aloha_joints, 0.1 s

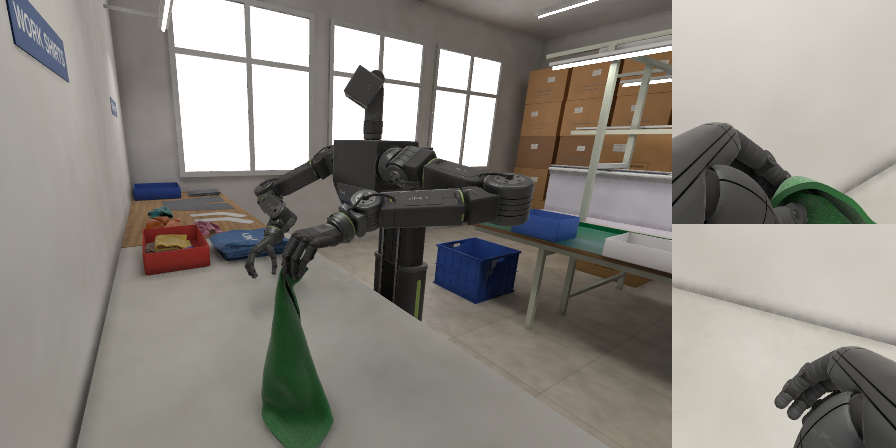R joints 57 34 -91 119 14 -60 111, 447 32 132, 3 53 -84, 100 -2 1, 43, tips 12 12 104, 18 67 105, 3 67 105, -11 67 102, -23 69 92. L joints -38 82 26 130 16 -44 76, 495 370 270, 49 -1 -87, -86 -15 -48, 0, tips 15 -35 103, 17 -48 105, 4 -45 104, -11 -43 102, -23 -44 92. Torso joints 792. Base. Camera 719 926 514, -49 -84 -24, -87 49 3
[-0.658, 1.426, 0.446, 2.266, 0.285, -0.765, 1.332, 0.00, 0.015, -0.035, 0.103, 0.017, -0.048, 0.105, 0.004, -0.045, 0.104, -0.011, -0.043, 0.102, -0.023, -0.044, 0.092, 1.002, 0.595, -1.580, 2.075, 0.252, -1.055, 1.939, 0.53, 0.012, 0.012, 0.104, 0.018, 0.067, 0.105, 0.003, 0.067, 0.105, -0.011, 0.067, 0.102, -0.023, 0.069, 0.092, 0.792, 0.000, 0.000, 0.000]

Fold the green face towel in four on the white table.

[-0.673, 1.466, 0.489, 2.262, 0.415, -0.672, 1.195, 0.00, 0.015, -0.051, 0.096, 0.017, -0.037, 0.101, 0.004, -0.043, 0.103, -0.011, -0.042, 0.102, -0.023, -0.044, 0.092, 0.916, 0.527, -1.548, 2.066, 0.125, -1.114, 2.068, 0.53, 0.012, 0.012, 0.104, 0.018, 0.067, 0.105, 0.003, 0.067, 0.105, -0.011, 0.067, 0.102, -0.023, 0.069, 0.092, 0.792, 0.000, 0.000, 0.000]
